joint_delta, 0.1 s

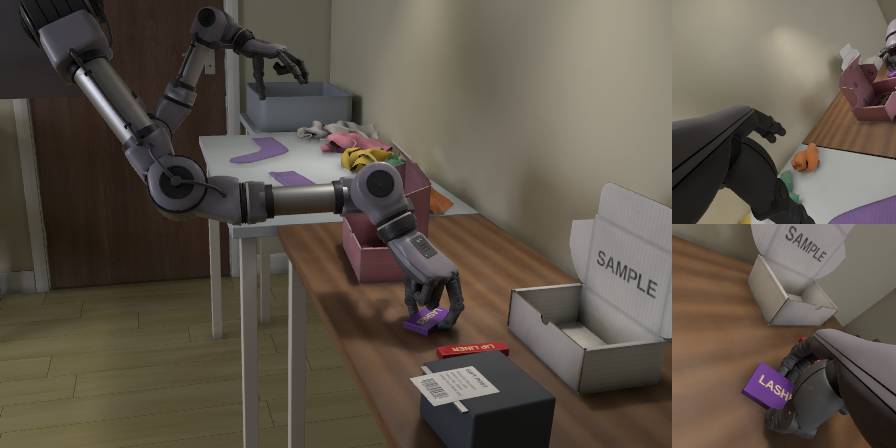R joints 25 31 65 1 -67 51, 542 -619 16, 0 0 -100, 52 -85 0, 40, tips 15 18 124, 23 74 125, 5 74 125, -12 42 56, -28 40 51. L joints 28 -1 127 36 -100 -17, 538 142 274, 30 -27 -91, -68 61 -41, 96, tips 15 12 123, 26 -105 124, 5 -107 125, -11 -40 66, -27 -37 59. Torso joints 408. Base. Camera 14 -1486 508, 36 87 -32, 93 -38 3

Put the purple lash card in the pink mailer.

R500506517506482497485t501513498i499493499m500493498r500501499l500500500 L500499500499500499500t500500500i500500500m500500501r500499499l500500499
